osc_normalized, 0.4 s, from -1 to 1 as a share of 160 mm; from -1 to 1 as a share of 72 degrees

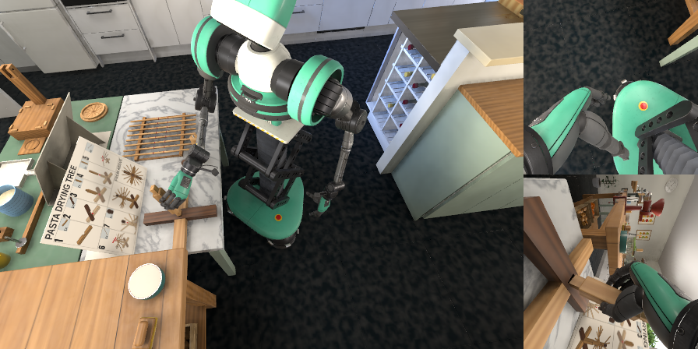R 494 -104 878, 63 -47 -62, 68 72 15, 30, tips 15 23 124, 22 69 126, 4 68 125, -12 68 122, -27 66 109. L -1 282 519, -5 -69 -72, -48 -62 62, 96, tips 15 12 123, 21 -106 124, 4 -106 125, -13 -107 122, -28 -104 102. Base. Camera 577 451 1718, -40 -35 -85, -62 78 -3

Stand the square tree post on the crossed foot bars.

[-0.012, 0.053, -0.004, -0.100, -0.016, -0.011, 0.69, 0.000, 0.000, 0.000, 0.000, 0.000, 0.000, 0.000, 0.000, 0.000, 0.000, 0.000, 0.000, 0.000, 0.000, 0.000, 0.000, 0.000, 0.000, 0.000, 0.000, 0.000, -1.00, 0.000, 0.000, 0.000, 0.000, 0.000, 0.000, 0.000, 0.000, 0.000, 0.000, 0.000, 0.000, 0.000, 0.000, 0.000, 0.000, 0.000, 0.000]
